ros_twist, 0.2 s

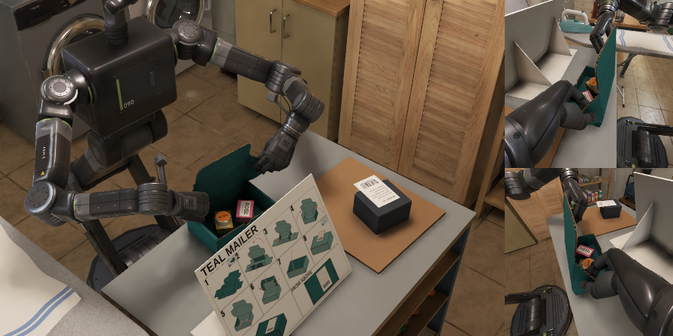R 457 -118 1000, -53 27 -80, 58 81 -11, 0, tips 16 37 124, 23 51 126, 7 48 124, -10 40 60, -21 40 54. L 457 119 1002, -53 -27 -80, -58 81 10, 0, tips 15 -39 124, 17 -52 125, 6 -49 123, -10 -40 59, -21 -40 54. Base. Camera 1538 -876 2279, -56 50 -66, 68 73 -1

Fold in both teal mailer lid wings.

right_twist: {linear: {x: 0.003, y: 0.033, z: 0.007}, angular: {x: 0.17, y: -0.15, z: 1.11}}
right_gripper: {position: 0.000}
right_thumb: {thumb_x: 0.000, thumb_y: 0.000, thumb_z: 0.000}
right_index: {index_x: 0.004, index_y: 0.007, index_z: 0.003}
right_middle: {middle_x: 0.000, middle_y: 0.000, middle_z: 0.000}
right_ring: {ring_x: 0.001, ring_y: 0.004, ring_z: -0.013}
right_little: {little_x: -0.002, little_y: 0.005, little_z: -0.010}
left_twist: {linear: {x: 0.005, y: -0.036, z: 0.003}, angular: {x: -0.18, y: -0.15, z: -1.08}}
left_gripper: {position: 0.000}
left_thumb: {thumb_x: -0.006, thumb_y: -0.005, thumb_z: 0.001}
left_index: {index_x: 0.000, index_y: 0.000, index_z: 0.000}
left_middle: {middle_x: -0.003, middle_y: -0.006, middle_z: 0.004}
left_ring: {ring_x: 0.000, ring_y: -0.005, ring_z: -0.007}
left_little: {little_x: 0.000, little_y: -0.002, little_z: -0.007}
cmd_vel: {linear: {x: 0.000, y: 0.000}, angular: {z: 0.00}}
